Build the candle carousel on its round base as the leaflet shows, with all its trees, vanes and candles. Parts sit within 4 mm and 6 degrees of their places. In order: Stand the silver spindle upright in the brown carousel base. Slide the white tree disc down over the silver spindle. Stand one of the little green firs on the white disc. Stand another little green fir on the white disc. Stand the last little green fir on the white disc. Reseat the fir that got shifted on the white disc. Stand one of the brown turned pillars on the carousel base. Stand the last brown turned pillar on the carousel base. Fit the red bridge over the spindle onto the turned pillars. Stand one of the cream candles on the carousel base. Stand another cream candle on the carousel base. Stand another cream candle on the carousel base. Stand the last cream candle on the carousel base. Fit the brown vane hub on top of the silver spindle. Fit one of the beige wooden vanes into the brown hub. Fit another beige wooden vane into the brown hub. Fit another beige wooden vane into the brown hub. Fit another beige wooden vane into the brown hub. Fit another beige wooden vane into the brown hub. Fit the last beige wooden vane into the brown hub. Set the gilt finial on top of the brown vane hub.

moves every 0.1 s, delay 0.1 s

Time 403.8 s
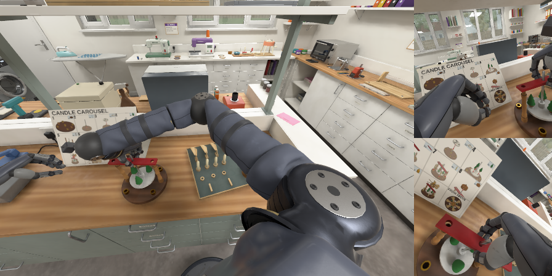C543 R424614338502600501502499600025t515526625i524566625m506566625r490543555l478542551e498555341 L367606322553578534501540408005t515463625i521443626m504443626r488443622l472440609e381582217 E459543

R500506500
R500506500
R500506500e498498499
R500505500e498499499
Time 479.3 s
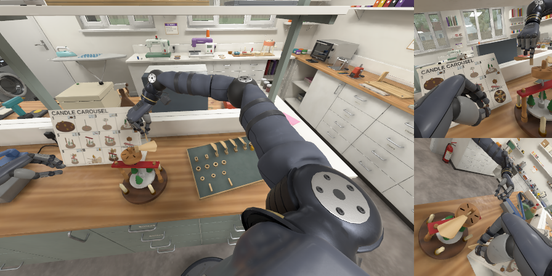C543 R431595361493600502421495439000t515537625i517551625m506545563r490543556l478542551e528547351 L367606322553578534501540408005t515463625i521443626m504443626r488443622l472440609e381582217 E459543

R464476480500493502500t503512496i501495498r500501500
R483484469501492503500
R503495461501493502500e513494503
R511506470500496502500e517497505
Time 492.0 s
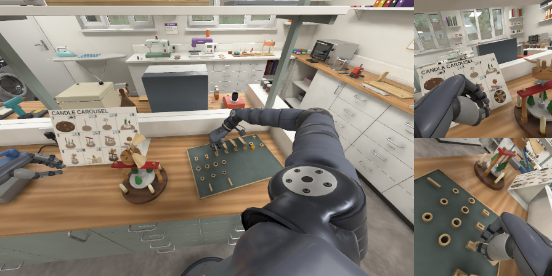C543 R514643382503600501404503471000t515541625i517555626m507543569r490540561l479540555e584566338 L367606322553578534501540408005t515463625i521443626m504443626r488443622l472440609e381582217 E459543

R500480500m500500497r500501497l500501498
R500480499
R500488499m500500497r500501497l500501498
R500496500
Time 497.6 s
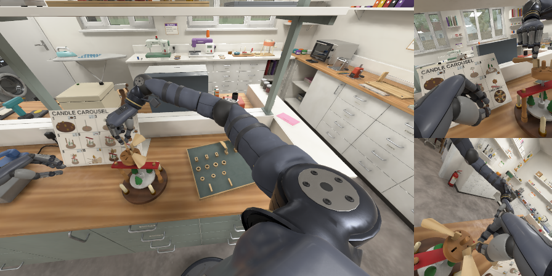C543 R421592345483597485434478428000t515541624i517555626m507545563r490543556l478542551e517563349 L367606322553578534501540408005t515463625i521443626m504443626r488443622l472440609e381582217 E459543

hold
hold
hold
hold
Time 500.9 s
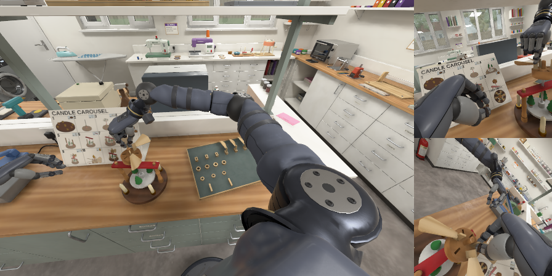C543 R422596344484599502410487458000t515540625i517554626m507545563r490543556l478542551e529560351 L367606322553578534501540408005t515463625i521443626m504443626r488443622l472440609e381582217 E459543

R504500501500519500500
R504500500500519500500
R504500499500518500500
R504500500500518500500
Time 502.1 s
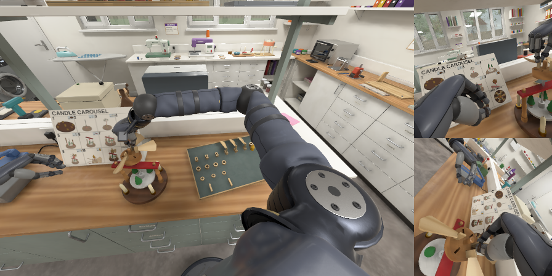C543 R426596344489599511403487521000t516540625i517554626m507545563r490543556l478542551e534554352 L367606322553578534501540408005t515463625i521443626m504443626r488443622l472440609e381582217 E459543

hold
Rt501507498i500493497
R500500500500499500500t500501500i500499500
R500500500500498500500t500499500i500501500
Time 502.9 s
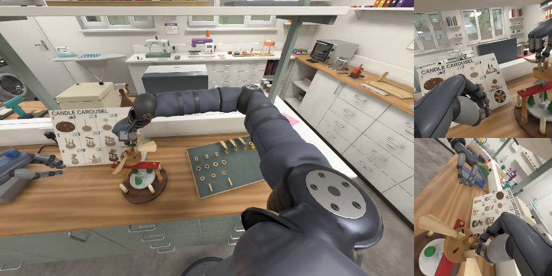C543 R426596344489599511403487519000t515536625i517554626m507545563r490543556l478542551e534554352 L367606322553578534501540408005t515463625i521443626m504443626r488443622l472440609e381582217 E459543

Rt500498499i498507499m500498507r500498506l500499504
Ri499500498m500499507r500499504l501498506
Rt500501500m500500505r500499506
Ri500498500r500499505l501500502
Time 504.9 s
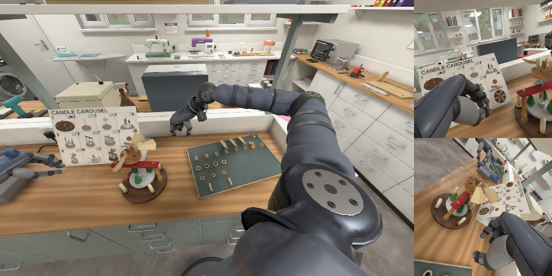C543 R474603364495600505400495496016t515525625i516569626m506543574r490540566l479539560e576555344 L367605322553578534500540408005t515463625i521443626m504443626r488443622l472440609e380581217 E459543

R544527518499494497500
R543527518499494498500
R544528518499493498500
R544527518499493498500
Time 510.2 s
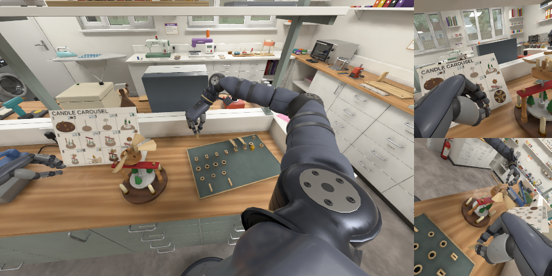C543 R485600369496600499414496449000t516538624i517552626m506545563r490543556l478541551e575557344 L367606322553578534500540408005t515463625i521443626m504443626r488443622l472440609e381582217 E459543

R453478481500494502500e466492513
R453478481500495503500
R453478481499495502500
R452478481499494502500
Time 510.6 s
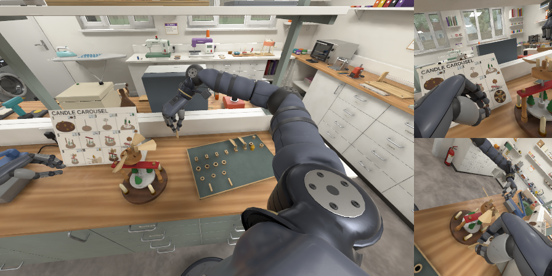C543 R465590361493600499418494442000t516538624i517552626m506545563r489543556l478541551e560554350 L367606322553578534501540408005t515463625i521443626m504443626r488443622l472440609e381582217 E459543

R452478481500494502500
R452478481500494503500e457489503
R452479481500494503500e456488500
R452484481500494503500e451491498
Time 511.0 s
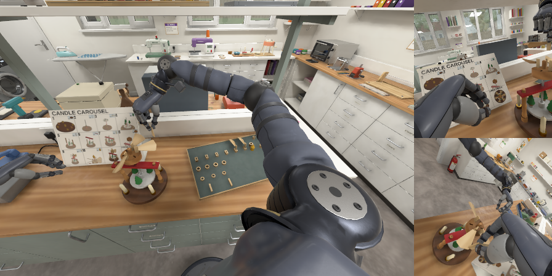C543 R444581353490600497425491435000t516538624i517552626m506545563r489543556l478541551e541551352 L367606322553578534501540408005t515463625i521443626m504443626r488443622l472440609e381582217 E459543

R452492480499493502500e453497494
R459511483499492503500e458504494
R468530486500492503500e470516494
R482532492e484517497
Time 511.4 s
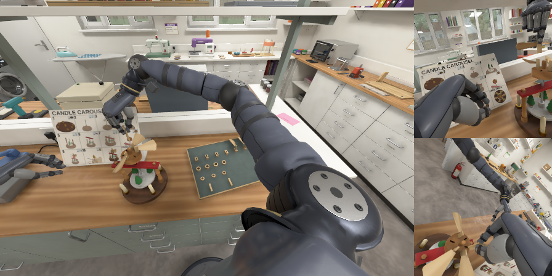C543 R425582345488599495433488427000t516538624i517552626m506545563r489543556l478541551e521550351 L367606322553578535501540409005t515463625i521443626m504443626r488443622l472440609e381582217 E459543

R493525497
R500514499500500501500
hold
hold
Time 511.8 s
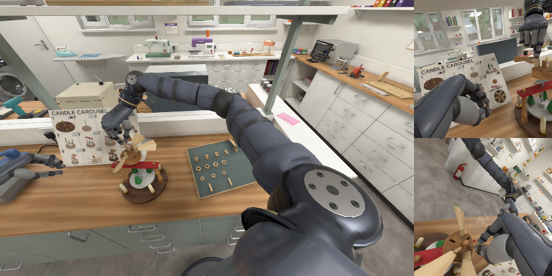C543 R421591343486599495435487425000t516538624i517552626m506545563r489543556l478541551e517555349 L367606322553578534500540408005t515463625i521443626m504443626r488443622l472440609e381582217 E459543

hold
hold
R499501501501498500500
R498503500501497500500
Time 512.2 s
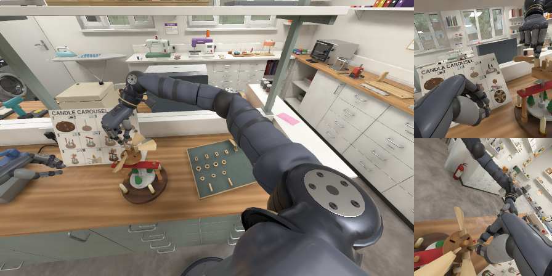C543 R421591343486599495435487425000t516538624i517552626m506545563r489543556l478541551e517555349 L367606322553578534501540408005t515463625i521443626m504443626r488443622l472440609e381582217 E459543

R498505499501498500500
R499506499
R499505500
R500502500
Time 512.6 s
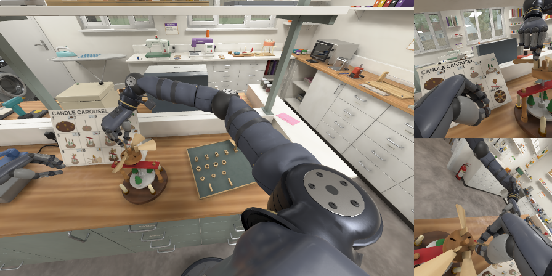C543 R420593343487599496437488423000t516538624i517552626m506545563r489543556l478541551e516556349 L367606322553578534501540408005t515463625i521443626m504443626r488443622l472440609e381582217 E459543

hold
hold
hold
hold
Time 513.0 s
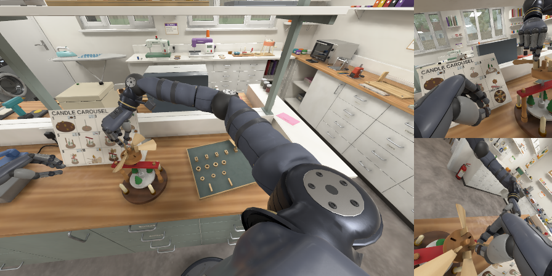C543 R420593343486599496437488423000t516538624i517552626m506545563r489543556l478541551e515557349 L367606322553578534501540408005t515463625i521443626m504443626r488443622l472440609e381582217 E459543

Rt504510497i501491497
hold
hold
R500502500
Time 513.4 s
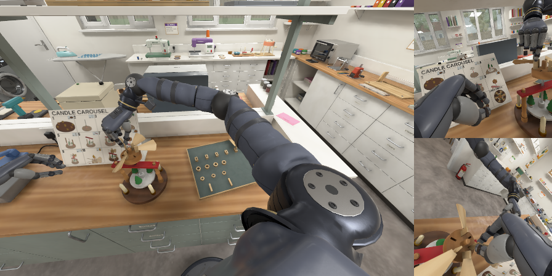C543 R420593343486599496437488423000t516538624i517553626m506545563r489543556l478541551e515557349 L367606322553578534501540408005t515463625i521443626m504443626r488443622l472440609e381582217 E459543

R500505500500500501500
R500507500
R501506500499500501500
R501504499500504500500
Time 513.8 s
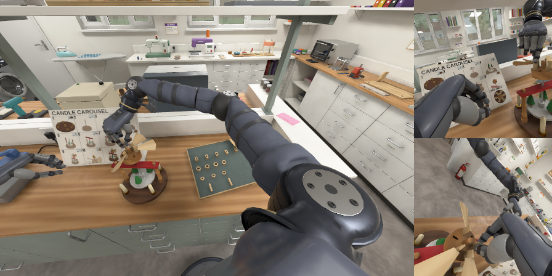C543 R420595343485599496437487423000t517538624i517553626m506545563r489543556l478541551e516558349 L367606322553578534501540408005t515463625i521443626m504443626r488443622l472440609e381582217 E459543

R501502500501511499500
R501500500501516498500
R502499501501518498500e516491504
R502500500502518498500
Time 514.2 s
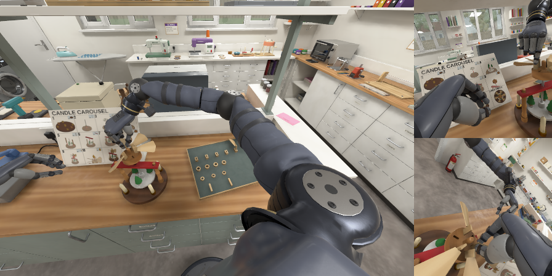C543 R421596343487599499425489435000t517538624i517553626m506545563r489543556l478541551e520558350 L367606322553578534501540408005t515463625i521443626m504443626r488443622l472440609e381582217 E459543

R501500501502517498500
R501500501501517498500
R501500501500517497500
R501500501500517498500e506486501
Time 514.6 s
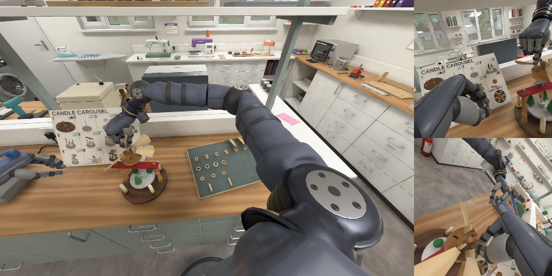C543 R421596344490599504410493457000t517538624i517553626m506545563r489543556l478541551e525553351 L367606322553578534501540408005t515463625i521443626m504443626r488443622l472440609e381582217 E459543

R502499501501518499500 Le500500500
R503499501501518499500e506486500
R504501501500517499500t502509497
R503499501500517500500
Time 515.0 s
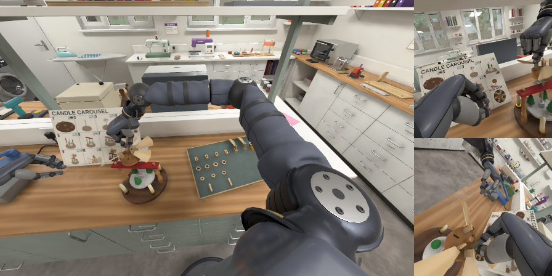C543 R422596344494600507402495482000t517538624i517553626m506545563r489543556l478541551e528548351 L367606322553578534500540408005t515463625i521443626m504443626r488443622l472440609e381582217 E459543

R504500500500517500500
R504499500500517500500
R504500500499518500500
R503500500500518500500e500492499
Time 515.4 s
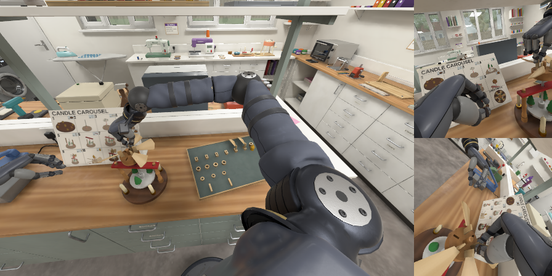C543 R424596345495600508400495507000t516538624i517553626m506545563r489543556l478541551e530544351 L367606322553578534500540408005t515463625i521443626m504443626r488443622l472440609e381582217 E459543

R503500500500517500500
R502500500500512500500
R501500500
hold
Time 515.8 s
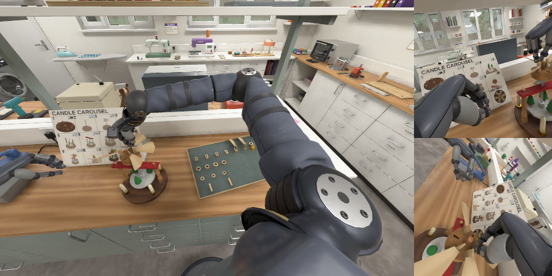C543 R425596345497600508404495527000t516538624i517553626m506545563r489543556l478541551e529542351 L367606322553578534501540409005t515463625i521443626m504443626r488443622l472440609e381582217 E459543

hold
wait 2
R501500499
R501501499500500499500
hold
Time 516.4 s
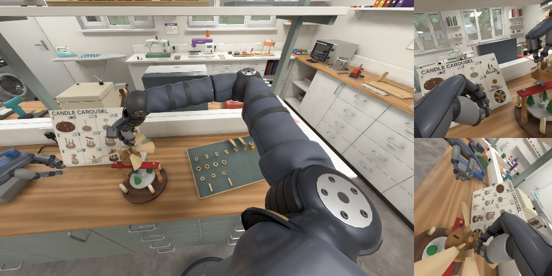C543 R425596345497600508404495527000t516538624i517553626m506545563r489543556l478541551e529542351 L367606322553578534501540408005t515463625i521443626m504443626r488443622l472440609e381582217 E459543

hold
Rt501508497
R501500500500499500500t500504499i500496499
Rt500499500i500501500
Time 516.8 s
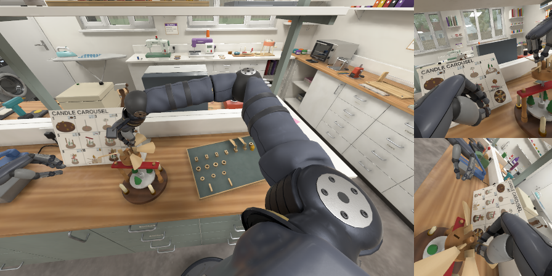C543 R425596345498600508404496527000t516538624i517552626m506545563r489543556l478541551e529542351 L367606322553578534501540408005t515463625i521443626m504443626r488443622l472440609e381582217 E459543

Rt501498500i500502500
Rt501497500i500503500
Rt501496500i500504500
Rt499496500i499506500m500500502r500499502l500499502
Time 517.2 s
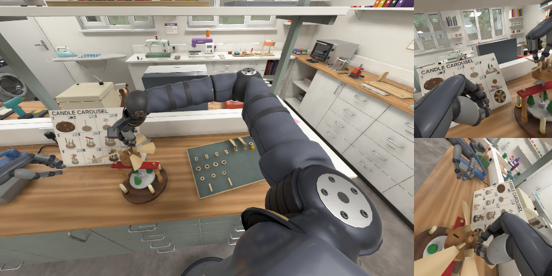C543 R426596345498600508404495527000t516536624i517554626m506545563r489543556l478541551e529542351 L367606322553578534501540408005t515463625i521443626m504443626r488443622l472440609e381582217 E459543

Rt499499500m500498507r500498506l500499503
Rm500499504r500499505l501497504
Rm500499506l501499505
Rm500500505r500500502
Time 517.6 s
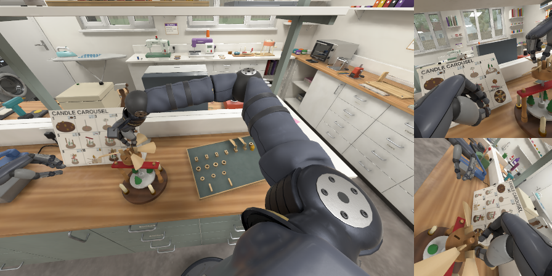C543 R426596345498600508404496527004t516533624i516560626m506544568r490541561l478540554e529542351 L367606322553578534501540408005t515463625i521443626m504443626r488443622l472440609e381582217 E459543

Rm500500505r500500502l500501503
Rr500500502l500500502
Rm500500502r500500502
Rt499500500r500500502
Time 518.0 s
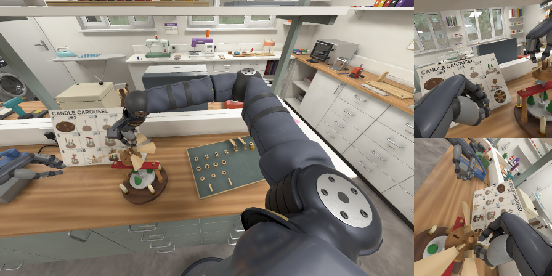C543 R426596345498600508404496527003t516534624i516560626m506544573r490541563l478540558e529542351 L367606322553578534501540408005t515463625i521443626m504443626r488443622l472440609e381582217 E459543

Rl501500501
Ri500499499r500499501
hold
R500499500t500498500i499502500r500499501
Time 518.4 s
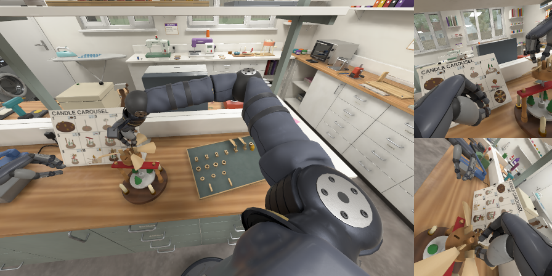C543 R426596345498600508404496527003t515533624i516560625m506544574r490541565l479539560e529542351 L367606322553578534501540408005t515463625i521443626m504443626r488443622l472440609e381582217 E459543

R504491501500499500500t500491500i499509500
R510481503i499509500
R524481509499497500500e526490500
R540486515499494500500
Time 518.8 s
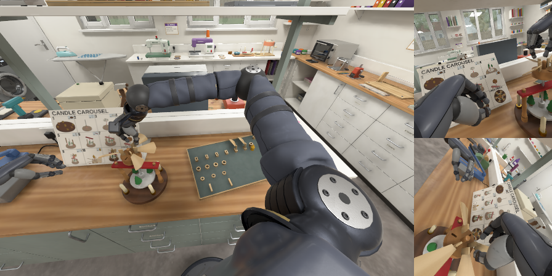C543 R429591346498600508403496525014t515526624i515567625m506544575r490540566l479539560e532540351 L367606322553577534501540408005t515463625i521443626m504443626r488443622l472440609e381582217 E459543

R549497519499493499500
R550509519499494499500
R547518519498494499500
R545521518499493499500
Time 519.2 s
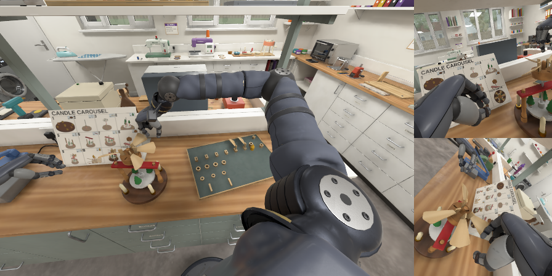C543 R449592354498600507401497516016t515525624i515568625m506544575r490540566l479539560e551542351 L367605322553578534500540408005t515463625i521443626m504443626r488443622l472440609e380582217 E459543

R546522517499493498500
R546522517499493498500e538511488
R546522518499494499500e536509486
R546522518499494499500
